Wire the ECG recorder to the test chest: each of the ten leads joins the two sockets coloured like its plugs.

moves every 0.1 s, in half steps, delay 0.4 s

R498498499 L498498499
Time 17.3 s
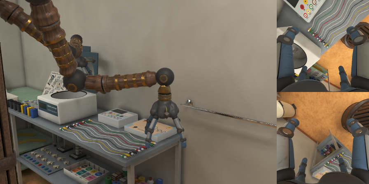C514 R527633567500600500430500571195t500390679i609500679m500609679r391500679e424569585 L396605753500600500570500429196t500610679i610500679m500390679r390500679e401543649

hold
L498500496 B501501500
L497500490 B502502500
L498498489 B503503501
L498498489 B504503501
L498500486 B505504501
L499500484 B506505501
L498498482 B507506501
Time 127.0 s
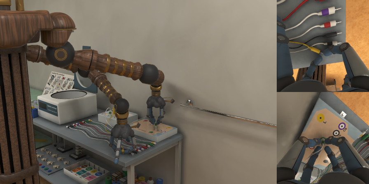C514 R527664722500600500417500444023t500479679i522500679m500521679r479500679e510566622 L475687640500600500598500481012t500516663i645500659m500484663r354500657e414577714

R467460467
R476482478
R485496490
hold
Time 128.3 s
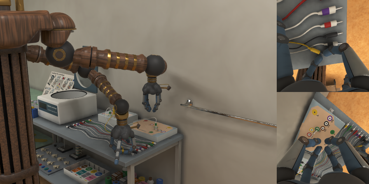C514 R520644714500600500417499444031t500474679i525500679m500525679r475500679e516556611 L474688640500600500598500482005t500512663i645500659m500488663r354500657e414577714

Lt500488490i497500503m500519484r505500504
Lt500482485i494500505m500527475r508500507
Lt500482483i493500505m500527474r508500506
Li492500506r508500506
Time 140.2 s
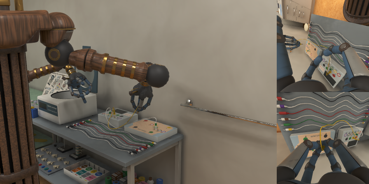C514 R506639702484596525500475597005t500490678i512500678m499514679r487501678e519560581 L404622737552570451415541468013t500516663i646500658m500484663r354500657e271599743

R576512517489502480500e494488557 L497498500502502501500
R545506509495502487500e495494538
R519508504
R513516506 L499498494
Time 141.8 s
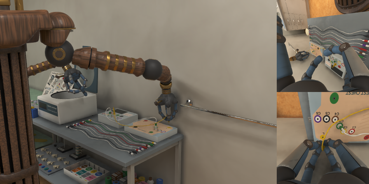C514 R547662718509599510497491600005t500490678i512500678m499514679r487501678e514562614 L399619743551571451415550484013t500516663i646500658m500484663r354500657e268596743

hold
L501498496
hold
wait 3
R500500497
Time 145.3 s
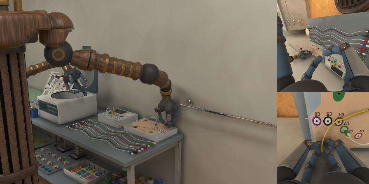C514 R548672718510599510497490599005t500491678i511501677m498515679r486501678e512568617 L399619743551571451415550484013t500516663i646500658m500484663r354500657e268597744

Rt500498499i502500499m501501499r499500499
R498496496t500492500i508500500m502505499r495500499
R498490496t500492501i507500501m502505499r495499499
R500474497m501503500r496499499
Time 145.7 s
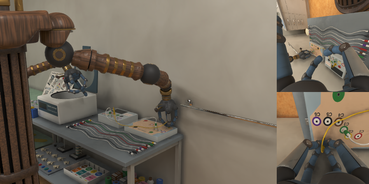C514 R548672718509599510497490600010t500488679i513501678m498518680r483501680e512568616 L399620743551571451415550483013t500516663i646500658m500484663r354500657e268597743

R500456497m501500500r500499500
R500432497i501499501m500498500e510466497
R498416499e512452496
R489412495m500499500e513454492
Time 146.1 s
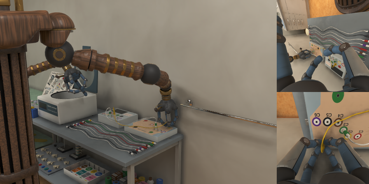C514 R547671718509599510497490600022t500480679i519501678m500522679r479501678e512567615 L399619743551571451415550483013t500516663i646500658m500484663r354500657e268597743

R472422490e512462486
R448440483e512468476
R427460478e510478472
R420476475e507488476
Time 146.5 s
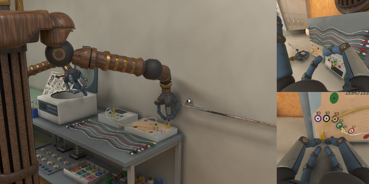C514 R547655718510599510497490599022t500479679i521500679m500521679r479500679e516557612 L399619743551571451415550483013t500516663i646500658m500484663r354500657e268597743

R426488477e504494483
R448494483
R474496492
R490500498
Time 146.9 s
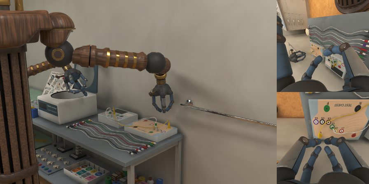C514 R534644715510599510497490599022t500479679i521500679m500521679r479500679e518551604 L399619743551571451415550483013t500516663i646500658m500484663r354500657e268597743

hold
hold
hold
hold
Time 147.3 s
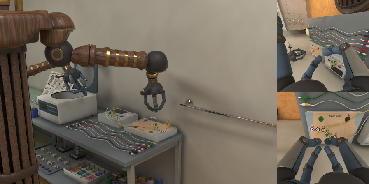C514 R525642712510599510497490599022t500479679i521500679m500521679r479500678e519551602 L399619743551571451415550483013t500516663i646500658m500484663r354500657e268597743

Lt500511508i495500504m500489508r505500504
Lt500540519i484500512m500463518r516500512
Lt500570519i472500518m500435519r528500518
Lt500574506i471500516m500422507r530500516
Lt500553496i479500510m500442498r521500510
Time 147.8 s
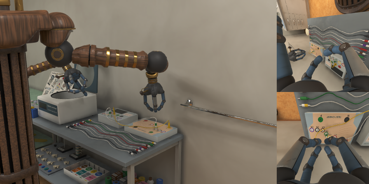C514 R525643712509599510497490600022t500479679i521500679m500521679r479500678e519551603 L399619743551571451415550484013t500516663i646500658m500484663r354500657e268597743

hold
Lm500489497
hold
Rt500499500i501500500m500501500r499500501
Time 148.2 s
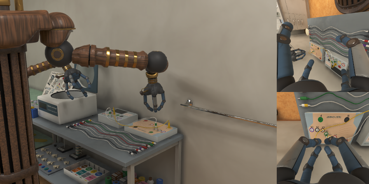C514 R525643712509599510497490600022t500479679i521500679m500521679r479500678e519551603 L399619743551571451415550483166t500595683i616500676m500410683r384500676e268597743

Rt500487505i517500506m500513505r483500506
Rt500458509i560500509m500542509r446500509
Rt500436505i590500497m500569504r407500496
Rt500438497i594500479m500572495r405500480
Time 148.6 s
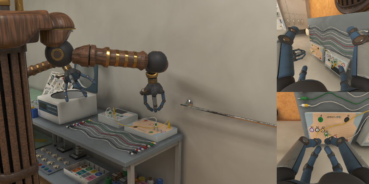C514 R525643712509599510497490600022t500479679i521500679m500521679r479500679e519551603 L399619743551571451415550483196t500610679i610500679m500391679r390500678e268597743

Rt500451491m500550491r431500472
Rr465500479
Rt500489496i514500490r483500487
Rt500497499i512500490
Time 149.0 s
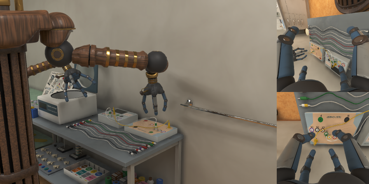C514 R525643712509599510497490600128t500425687i592500686m500573687r408500686e519551603 L399619743551571451415550483196t500610679i610500679m500391679r390500678e268597743

Rt500503500m500500499 Lt500498500i498500500m500501500r502500500
R498498496t500513500m500494500 Lt500493500i493500500m500506500r508500500
R497498493t500513500m500488500r499500499 Lt500488500i488500500m500511500r512500500
R490500486500504500500t500510499m500488500 Lt500489500i488500500m500511500r512500500
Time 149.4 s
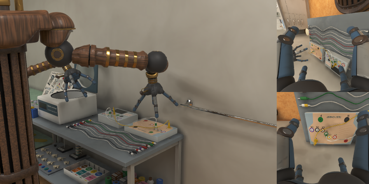C514 R525643712509599510497490600195t500390679i639500664m500609679r357500660e519551603 L399619743551571451415550483196t500610679i610500679m500391679r390500678e268597743

R482502477499508502500t500506500m500489500 Lt500492500i489500500m500510499r512500500
R473502466500512503500t500505500m500489500 Lt500495500i489500500m500510499r512500500
R463502455500514503500t500505500m500488500e504504471 Lt500495500i489500500m500511500r512500500
R455504446498516503500t500506500m500489500e504498466 Lt500494500i489500500m500512500r512500500
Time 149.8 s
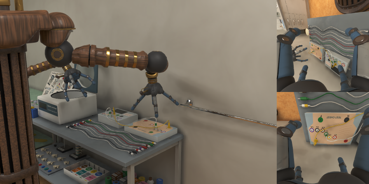C514 R524643711509599510498490600178t500402679i646500658m500600679r354500658e519551602 L399619743551571451415550483181t500600679i600500679m500400679r400500679e268597743

R450504443498520503500t500507500m500489500 Lt500492500i488500500m500512500r512500500
R447506440498520503500t500508500m500488500 Lt500492500i488500500m500512500r512500500
R448506439497520505500t500508500m500488500 Lt500491500i488500500m500512500r512500500
R449506440498520506500t500508500m500488500e500508461 Lt500491500i488500500m500512500r512500500
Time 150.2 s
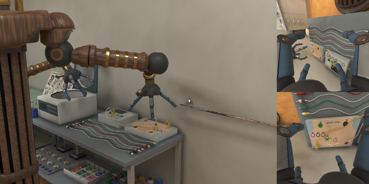C514 R518643704509599509508491599156t500410679i646500657m500586679r354500657e520551594 L399619743551571451415550483159t500592679i586500679m500413679r415500679e268597743

R449506440498520506500t500508500m500488500e500504466 L500498497t500491500i488500500m500512500r512500500
R447506440497520505500t500508500m500488500 Lt500491500i488500500m500512500r512500500
R447506440497520505500t500508500m500488500 Lt500490500i488500500m500512500r512500500
R447506440498520503500t500510500m500488500 Lt500489500i488500500m500512500r512500500
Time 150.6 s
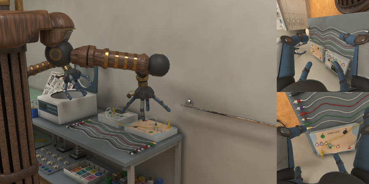C514 R506645691508600506523492597132t500420679i646500657m500572679r354500657e520553585 L399619743551571451415550483134t500581679i571500679m500428679r430500679e268597743

R449506440498520503500t500512500m500488500e495514465 Lt500488500i488500500m500512500r512500500
R449506440497520505500t500512500m500487496e495512465 Lt500488500i488500500m500512500r512500500
R448506439497518505500t500512500m500487491e494514464 Lt500487500i487500500m500512500r512500500
R447504440498518503500t500513500m500489489e492518463 Lt500487500i487500500m500512500r512500500
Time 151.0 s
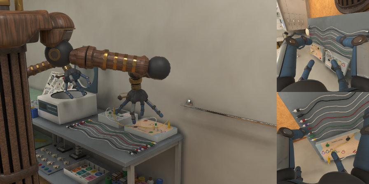C514 R495646678505600504539494592108t500430679i646500657m500557679r354500657e520556575 L399619743551571451415550483107t500569679i557500679m500442679r444500679e268597743

R448506442499520504500t500513497m500489488e489520463 Lt500487500i488500500m500512500r511500500
R448506442497520505500t500513491m500489492e491518464 Lt500487500i494500500m500506500r506500500
R453504442497520505500t500511488m500490496e489518463 Lt500487500i496500500m500505500r504500500
R457506450498516503500t500511488m500490499e490516469 Lt500495498i492500497m500508497r508500497
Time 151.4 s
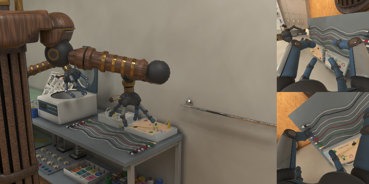C514 R484648665504600502552496585075t500446679i646500657m500540673r354500657e518559566 L399619743551571451415550483076t500552679i542500679m500457679r459500679e268597743

R466506459498512503500t500511492m500488499 Lt500499500i499500500m500501500r501500500
R486512468498510503500t500508496m500493499 Lt500496499i496500499m500504499r504500499
R506522477499506502500t500506499m500494500 Lt500485495i483500492m500517492r517500492
R527536482t500504500m500496500 Lt500500501i502500500m500499500r498500500
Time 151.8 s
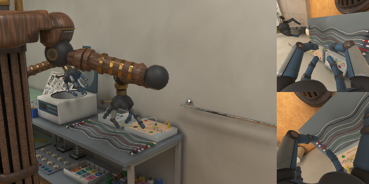C514 R473649652501600501565499576045t500463668i646500657m500528663r354500657e516563558 L399619743551571451415550483050t500536679i533500679m500466679r467500679e268597743

R546548483t500504500 Lt500502502r493500503
R558554484t500505500 Lm500490505
R560556484t500505500 Lr495500502
R560558484t500505500e491508481 Li502500501
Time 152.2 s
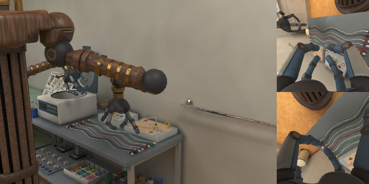C514 R471653646500600500569500572025t500473663i646500657m500518663r354500657e513566552 L399619743551571451415550483030t500527676i521500675m500478674r479500674e268597743

R560558484t500505500e492510484
R554550486t500501499m500498499e492512490
R542540488t500505496i496500504m500491494r504500504e495510494
R529526491t500501500i500501500m500499500r499500500e497506498
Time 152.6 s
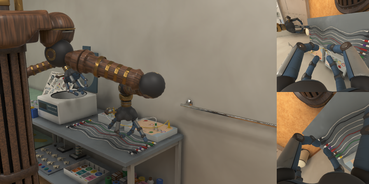C514 R484666643499600499569501572017t500479663i646500657m500516663r354500657e511568546 L399619743551571451415550483045t500532679i532500678m500468679r468500679e268597743

R513514495t500504498i497500502m500496497r503500503e500502500
R504504498t500500502i502500498m500505503r499500499
hold
Rr497500497
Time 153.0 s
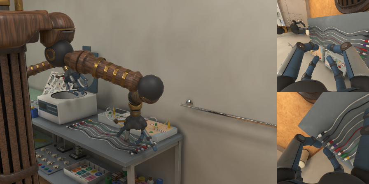C514 R495676640499600500569501572007t500484661i645500659m500511660r355500659e509570544 L399619743551571451415550483045t500532679i532500679m500468679r468500679e268597743

Rr497500497
R498500499
R498502499500504500500r496500496
R500506500500506500500
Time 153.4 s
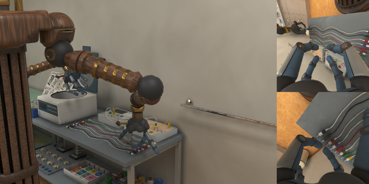C514 R496677640500600500569501572010t500484662i646500658m500515662r356500660e509570544 L399619743551571451415550484045t500532679i532500679m500468679r468500679e268597743

R500516500500506500500
R500528500500504500500
R500536497
R500536497
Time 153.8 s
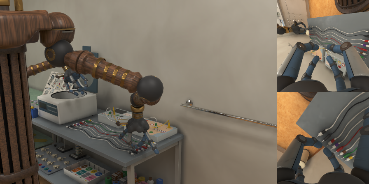C514 R496678640500600500571501571012t500484663i646500657m500515662r357500660e509571544 L399619743551571451415550484045t500532679i532500679m500468679r468500679e268597743

R498528499
R498514499
R498504499
R498500499
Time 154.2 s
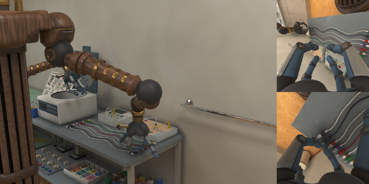C514 R496686640499600499572501569012t500484663i646500657m500515662r357500660e508575545 L399619743551571451415550484045t500532679i532500679m500468679r468500679e268597743

hold
hold
hold
Rm500501501
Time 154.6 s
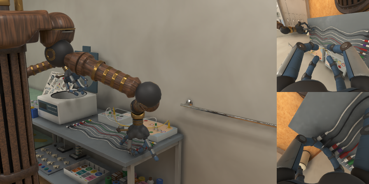C514 R496688640499600500572501569012t500484663i646500657m500515662r357500660e507577545 L399619743551571451415550484045t500532679i532500679m500468679r468500679e268597743

Rt500502500m500499501r497500498
Rt500505500m500495500 L501498496
Rt500505500m500495500 L507498490
Rt500505500m500495500 L521496473
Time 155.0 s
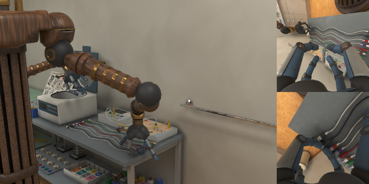C514 R496688640499600500572501569012t500484663i646500657m500515663r357500660e507577545 L399619743551571451415550484045t500532679i532500679m500468679r468500679e268597743

Rt500505500m500495500 L538494456
Rt500501500m500498499 L560492435
Rt500506495i496500503m500490492r503500503 L578490413e564510528
Rt500503497i493500506m500495496r506500505 L588490403e577508532
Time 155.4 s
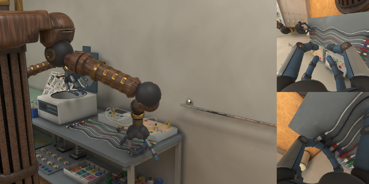C514 R496688640500600500572501569001t500490663i646500657m500511663r354500658e507577545 L401619740551571451415550484045t500532679i532500679m500468679r468500679e270597744

Rm500495497r507500506 L591490398e590510532
R498492499i495500504m500494496 L594488395e601510530
R498480499t500504497i495500503m500493495r505500503 L594488395e611510527
R500464497i496500503m500492494r504500503 L594488395500498497500e618508520
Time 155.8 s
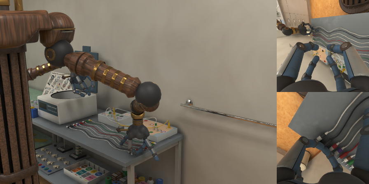C514 R496688640499600499572501569000t500492662i643500660m500508662r357500660e507577545 L418617724551571451415550484045t500532679i532500679m500468679r468500679e283599750

R501448496502500501500t500505496i497500502r503500502 L594488395e624506514
R510428490509500509500i498500502m500491493r502500502 L594486398e630502506
R518414481517500517500t500506495i498500502m500490492r502500502 L593488399e633498498
R531406466528498530500t500507495i498500502m500489492r503500502 L591488398e633496488
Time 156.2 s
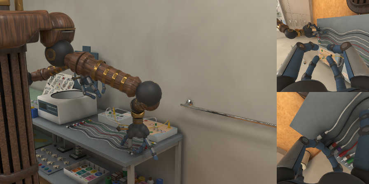C514 R497684640499600500572501569000t500492662i636500665m500508662r364500665e508574544 L439615701550571451415549484045t500532679i532500679m500468679r468500679e307600756

R542402454537498538500 L590488400e631494480
R550402450542498542500t500508494i498500501m500488491r501500500 L589488401e627490472
R549408451543498543500t500508493m500487489r501500501 L587490405e622488466
R544418458543498540500 L590498404e620488455
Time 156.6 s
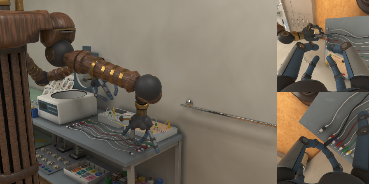C514 R500666637487598512571501570000t500492662i634500667m500508662r366500667e504564529 L460613679550571451415549484045t500532679i532500679m500468679r468500679e337599757

R539430466536498535500t500509492i497500501m500485488r503500502 L597510400e621490443
R526448477526498526500 L597526400e610496433
R512472486514500515500t500510492i497500502m500484487 L590540407e591504430
R503488495505500506500t500510491m500483486r502500501 L574552423e569510433
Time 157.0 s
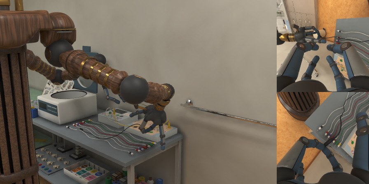C514 R510646627459582539570501572000t500492663i632500668m500508663r368500668e490565510 L480612657550571451415549484045t500532679i532500679m500468679r468500679e365596750

Rt500511491i498500502m500483485r502500501 L557558440e547516443
Rt500511490i497500502m500482484r503500501 L543554457e532516454
L534546470
Rt500512489i497500501m500481483r502500501 L524534480
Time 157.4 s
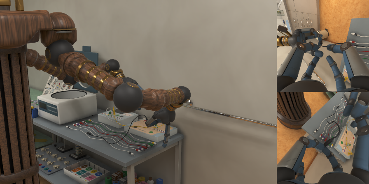C514 R514638624449571549569501572000t500492663i629500670m500508663r371500670e487569508 L500620637550571451414549484045t500532679i532500679m500468679r468500679e386595736

Rt500513489i498500501m500480482r502500501 L512520489
hold
Rt500514488i498500501m500479481r502500502 L497500500
Rt500514487m500478479r502500502
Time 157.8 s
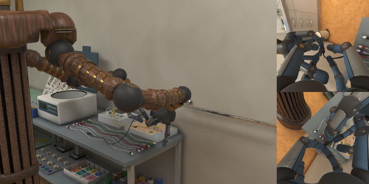C514 R514638624449571548569501572000t500492663i626500672m500508663r374500672e487569508 L509630629551571451415550483045t500532679i532500679m500468679r468500679e392598727

Ri497500502r503500502
Rt500515486i497500502m500477478r503500501
hold
Ri497500501m500476476r502500501
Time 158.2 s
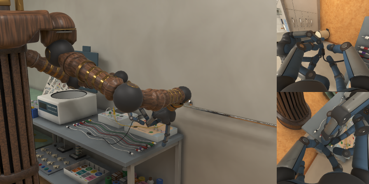C514 R514638624449571548569501572000t500492663i623500673m500508663r376500673e487569508 L509631628551571451415550483045t500532679i532500679m500468679r468500679e392598727

R494498501t500516485m500475476r502500501 L496498502
Ri498500501m500474475r503500501
Rt500517484i498500501m500474474r503500501 L494498501
hold
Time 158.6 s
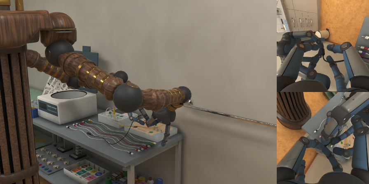C514 R514638624449571549569501572000t500492663i620500675m500508663r379500675e487569508 L509632628551571451415550483045t500532679i532500679m500468679r468500679e392598727

hold
Ri498500501r501500501 Lt500498500i499500500m500502500r502500500
Lt500494500i495500500m500506500r506500500
L498498499
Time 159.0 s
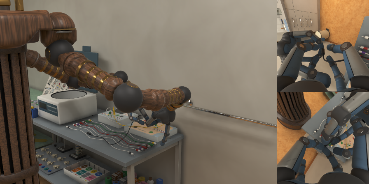C514 R514638624449571549569501572000t500492663i617500676m500508663r383500676e487569508 L509632629551571451415550483045t500532679i532500679m500468679r468500679e392598727

Lt500494500i495500500m500506500r506500500
L497498498500502500500t500494500i495500500m500506500r506500500
L496498499t500494500i495500500m500506500r506500500
Lt500494500i495500500m500506500r506500500
Lt500494499i494500499m500507499r506500499
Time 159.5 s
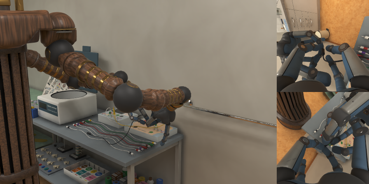C514 R514638624449571549569501572000t500492663i616500677m500508663r384500677e487569508 L509632628551571451415550483033t500526679i528500679m500474679r473500679e392598727

Lt500494499i494500499m500507499r506500499
Lt500495500i495500500m500506500r506500500
Lt500501500i496500500m500505500r505500500
Li496500501m500506500r505500500
